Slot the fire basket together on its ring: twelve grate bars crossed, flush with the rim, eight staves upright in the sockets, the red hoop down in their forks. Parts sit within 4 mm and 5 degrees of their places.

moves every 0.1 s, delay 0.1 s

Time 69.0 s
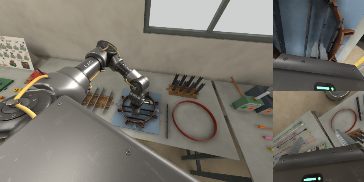C553 R650561251500600500414500550110e625483193 L501666323500600500482500402005e461570360 E530553

hold
hold
hold
L500500500500500500513
hold
hold
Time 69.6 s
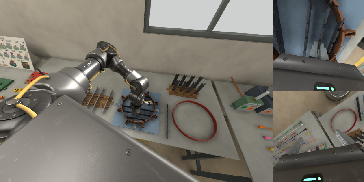C553 R650561251500600500414500550110e625483193 L501666323500600500481500402016e461570360 E530553

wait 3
L500492500
L500483500
L501474500500499501500
L502472499500498501500
L505476498500494501500
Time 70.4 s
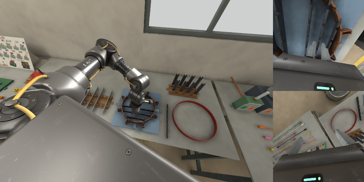C553 R650561251500600500414500550110e625483192 L501660323500600500482500402018e462564361 E530553

L509483497500490500500e513484499
L515490495500485500500
L518495493500482501500
L521498493500480501500e528491494
L521499493500479500500e528488493
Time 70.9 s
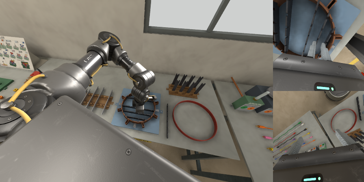C553 R650561251500600500414500550110e625483193 L507653321499600500504500400018e471558360 E530553

L521500493500478500500
L521500493500478500500
L521500492500479500500
L520500493501479500500
L521500493501479500500
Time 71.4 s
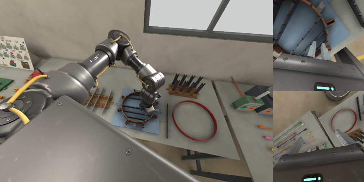C553 R650561251500600500414500550110e625483193 L517653318499600500536500407018e480557357 E530553

L521500492500478500500
L521500493500479500500
L521500493500479500500
L521500493500479500500e520497490
L520500493500479500500e523490488
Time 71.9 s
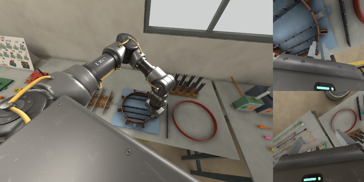C553 R650561251500600500414500550110e625483193 L527653315499600500567501425018e489559353 E530553

L521499493501479500500e522491488
L522499492500479499500e517497490
L521500492500478500500
L520500493500479500500
L519500494500481500500
